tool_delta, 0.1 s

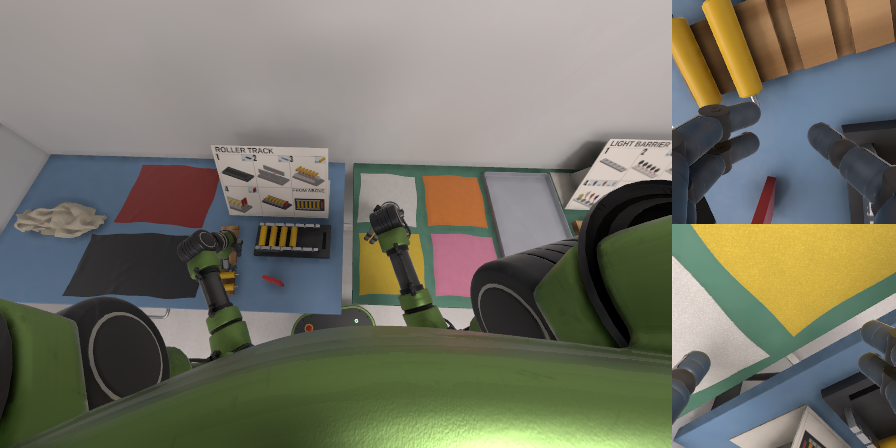R 151 837 363, -11 99 9, -55 1 -84, 99, tips 0 -59 145, 12 58 147, -12 57 146. L -365 877 252, -6 99 -15, 32 16 93, 31, tips 0 24 145, 12 -24 146, -12 -24 147. Base. Head -9 66. Camera 1764, 0 91 41, 100 0 0

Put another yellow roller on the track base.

R500500500500500500501t500500500i500500500m500500500 L521472515497497475501i500501500m500500500 B500500500
